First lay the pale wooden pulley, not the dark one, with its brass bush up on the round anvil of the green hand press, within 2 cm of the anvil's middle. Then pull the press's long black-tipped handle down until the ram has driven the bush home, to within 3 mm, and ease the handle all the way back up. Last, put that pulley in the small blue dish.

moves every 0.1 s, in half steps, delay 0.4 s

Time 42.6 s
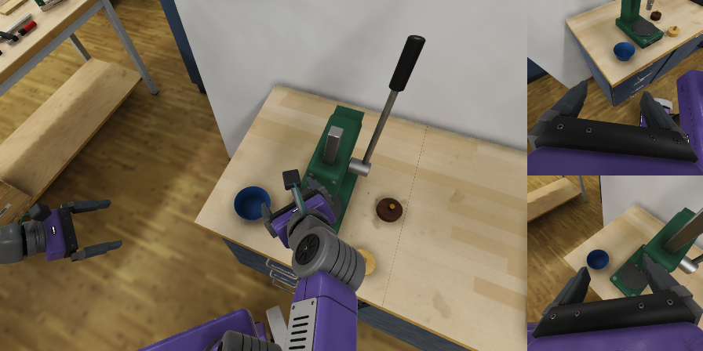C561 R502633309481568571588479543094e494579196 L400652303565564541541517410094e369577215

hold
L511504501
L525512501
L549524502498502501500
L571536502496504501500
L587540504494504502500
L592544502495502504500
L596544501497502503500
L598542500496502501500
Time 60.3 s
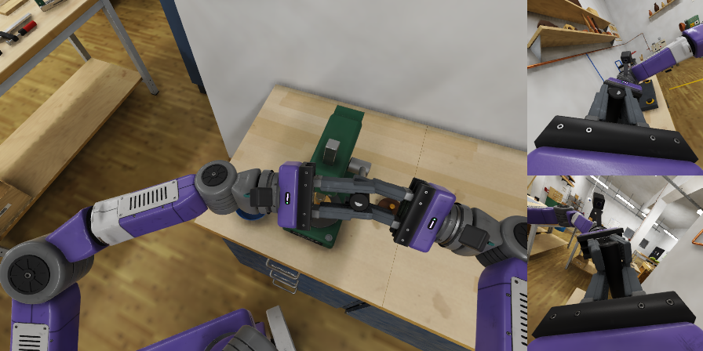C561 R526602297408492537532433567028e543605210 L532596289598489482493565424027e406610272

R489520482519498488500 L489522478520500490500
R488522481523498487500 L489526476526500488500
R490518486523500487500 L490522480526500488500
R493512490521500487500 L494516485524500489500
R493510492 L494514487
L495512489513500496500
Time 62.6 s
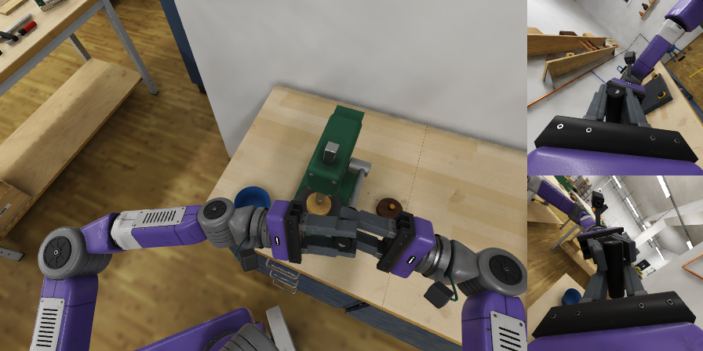C561 R522615288407493536522410539031e545615198 L527609278595479478508586450030e398632281

L496530478
R491520484
R491524482507496490500 L495534476510502499500
R489528478509496489500 L495540474512502499500
R489534476511498488500 L495546470516504497500
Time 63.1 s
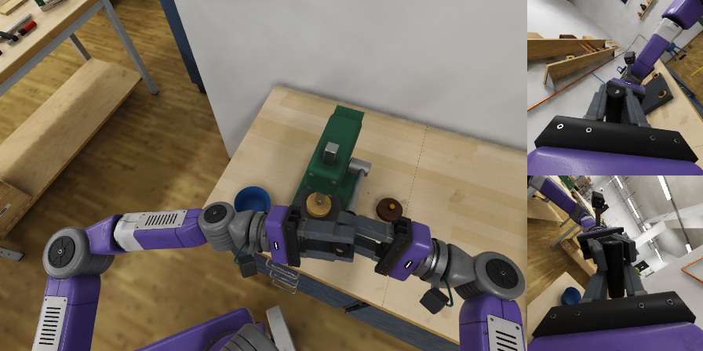C561 R521616287407493536521409536031e545616197 L527611277595478478509587452030e397635282

R488540474514498485500 L495552468518504497500
R488544474514496485500 L495556468520502496500
R488544474514496485500 L493556471520502496500
R489544476514496485500 L493558471520502496500
R489544476514496485500 L496558472520502496500
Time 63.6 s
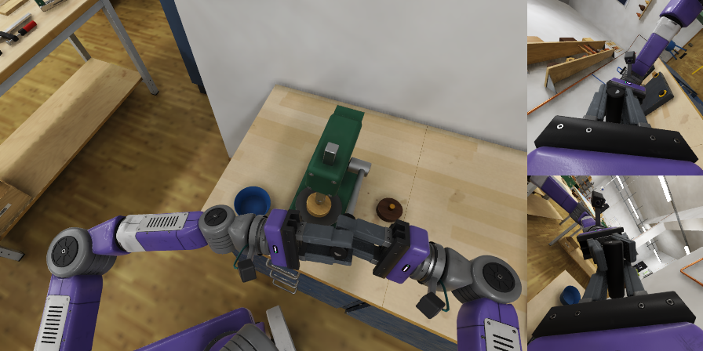C561 R521618286407493536520408533031e545617196 L526613276595477477510589456030e397638282

R489546478514496485500 L497558474520502496500
R489546478514496485500 L497560474520502496500
R492546479514496485500 L497560476520502496500
R492546479514498485500 L498560478518502497500
R492544481514498485500 L499556482518502497500
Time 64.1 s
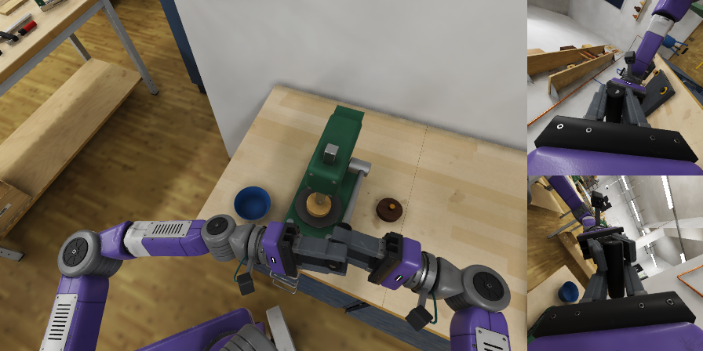C561 R519624283407494536515404524031e545622193 L525620273594476475515592465030e396646283

R493542483513496486500 L499554484516502497500
L500546485
hold
hold
R495518491496498493500 L502526493499502504500
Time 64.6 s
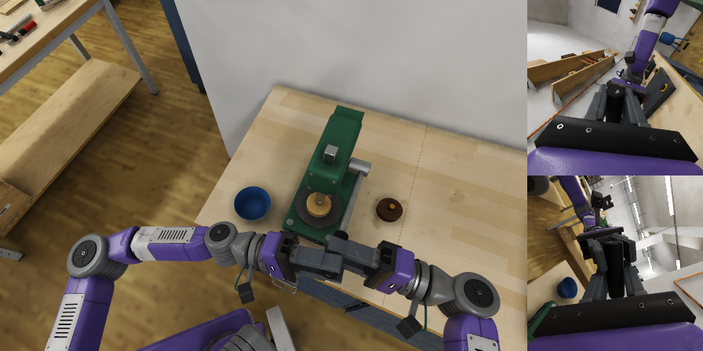C561 R519630281407495535511402515031e546627191 L524626271592474472519595474030e396654283

R496512495487498498500 L501516496490502509532
R498506499484498501500 L502508499486500510500
R499500502484498503500 L503500503486500510500
R499496504487498500500 L502488506490500507500
R500490506492500500500 L502480508493500504500
